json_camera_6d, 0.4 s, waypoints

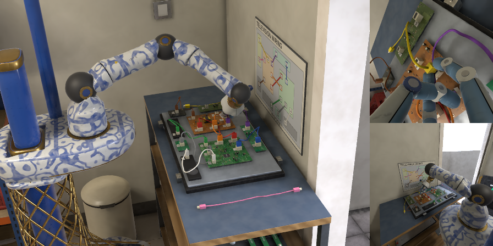R 173 -48 2063, -9 22 97, 24 95 -20, 22, tips 0 30 107, 14 3 150, -13 2 150. Base. Camera 1053, -6 -87 -49
{"arm": {"position": [0.173, -0.048, 2.063], "rotation": [0.966, -0.215, 0.144, 0.241, 0.950, -0.196], "gripper": 0.022, "thumb": [0.000, 0.030, 0.107], "index": [0.014, 0.003, 0.150], "middle": [-0.013, 0.002, 0.150]}, "base": [0.000, 0.000, 0.000]}

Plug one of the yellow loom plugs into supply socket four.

{"arm": {"position": [0.173, -0.048, 2.063], "rotation": [0.966, -0.216, 0.144, 0.241, 0.950, -0.196], "gripper": 0.007, "thumb": [0.000, 0.030, 0.107], "index": [0.001, 0.001, 0.145], "middle": [-0.001, 0.001, 0.145]}, "base": [0.000, 0.000, 0.000]}
